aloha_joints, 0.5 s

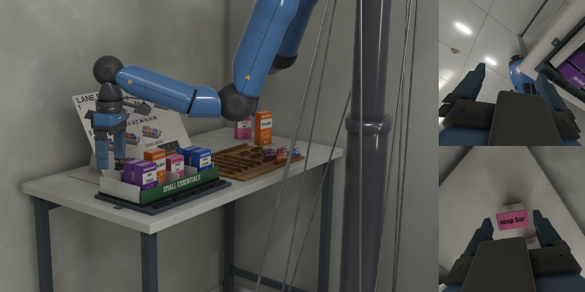R joints 58 29 58 1 -73 -5, 391 -698 95, 14 -19 -97, -80 -60 0, 75. L joints 15 13 97 0 -110 -15, 494 328 175, 0 0 -100, 0 -100 0, 94. Torso joints 832. Base. Camera -195 1865 640, 25 -94 -25, -97 -26 0
[0.264, 0.228, 1.699, 0.000, -1.923, -0.264, 1.00, 1.004, 0.499, 1.014, 0.016, -1.271, -0.082, 0.80, 0.832, 0.000, 0.000, 0.000]

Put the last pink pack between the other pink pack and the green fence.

[0.264, 0.228, 1.699, 0.000, -1.923, -0.264, 1.00, 1.003, 0.517, 0.924, 0.015, -1.199, -0.078, 0.50, 0.832, 0.000, 0.000, 0.000]
